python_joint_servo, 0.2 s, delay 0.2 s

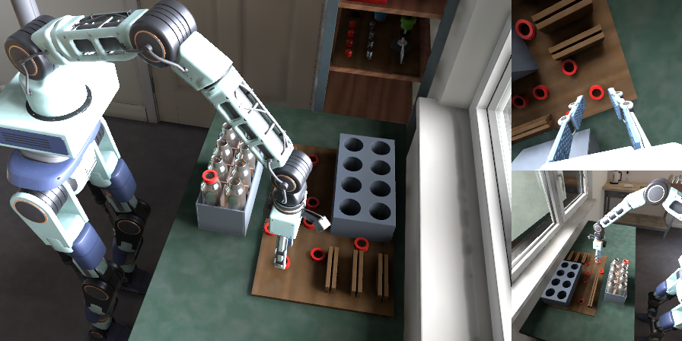R joints 15 62 2 76 -2 42 -8, 606 -141 68, 0 0 -100, -8 -100 0, 54. Torso joints 452. Base. Camera 669 -811 1101, -13 65 -75, 98 21 1
arm.servo_j([0.259, 1.079, 0.030, 1.333, -0.041, 0.728, -0.134])
arm.gripper.move(0.054)
torso.move(0.452)
base.move(0.000, 0.000, 0.000)

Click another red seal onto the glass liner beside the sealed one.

arm.servo_j([0.257, 1.105, 0.029, 1.323, -0.041, 0.712, -0.132])
